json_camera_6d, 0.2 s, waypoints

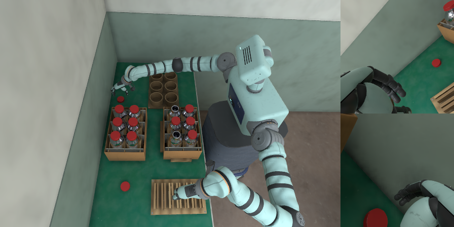R -323 -127 1267, -5 54 84, -100 1 -6, 67, tips 13 -1 104, 20 79 105, 5 79 105. L 47 304 730, -6 54 84, 98 -13 16, 16, tips 12 -26 105, 20 -54 105, 5 -54 106. Base. Camera 1086, 6 -54 -84
{"right": {"position": [-0.323, -0.127, 1.267], "rotation": [0.042, 0.841, -0.539, -0.998, 0.010, -0.063], "gripper": 0.067, "thumb": [0.013, -0.001, 0.104], "index": [0.020, 0.079, 0.105], "middle": [0.005, 0.079, 0.105]}, "left": {"position": [0.047, 0.304, 0.730], "rotation": [-0.195, -0.829, 0.524, 0.979, -0.131, 0.158], "gripper": 0.016, "thumb": [0.012, -0.026, 0.105], "index": [0.020, -0.054, 0.105], "middle": [0.005, -0.054, 0.106]}, "base": [0.000, 0.000, 0.000]}

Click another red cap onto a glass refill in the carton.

{"right": {"position": [-0.329, -0.117, 1.288], "rotation": [0.034, 0.843, -0.536, -0.998, -0.004, -0.070], "gripper": 0.067, "thumb": [0.012, -0.001, 0.104], "index": [0.020, 0.080, 0.105], "middle": [0.005, 0.079, 0.105]}, "left": {"position": [0.048, 0.304, 0.729], "rotation": [-0.195, -0.829, 0.524, 0.979, -0.131, 0.157], "gripper": 0.015, "thumb": [0.012, -0.025, 0.105], "index": [0.020, -0.054, 0.105], "middle": [0.005, -0.054, 0.105]}, "base": [0.000, 0.000, 0.000]}
